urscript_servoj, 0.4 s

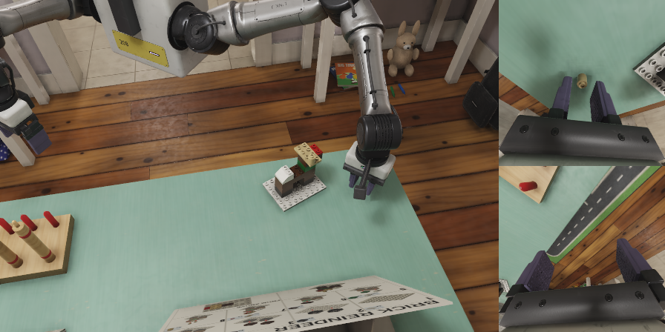R joints 104 -2 -83 65 -80 102 -111, 542 94 195, 0 0 -100, 0 -100 0, 94. L joints 37 121 -69 88 118 -65 -36, 186 760 42, 0 0 -100, -4 -100 0, 30. Torso joints 83. Base. Camera 775 846 805, -51 -36 -78, -52 85 -5
servoj([1.8178, -0.0312, -1.4465, 1.1429, -1.3901, 1.7761, -1.9335]) # right
rq_move(0) # right
servoj([0.6409, 2.1044, -1.2101, 1.5442, 2.0561, -1.1354, -0.6239]) # left
rq_move(173) # left
set_torso([0.083])
set_base([0.000, 0.000, 0.0000])

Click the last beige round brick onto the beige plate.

servoj([0.6453, 2.0764, -1.2540, 1.5464, 2.0429, -1.0872, -0.6177]) # left
set_base([0.000, 0.000, -0.0001])
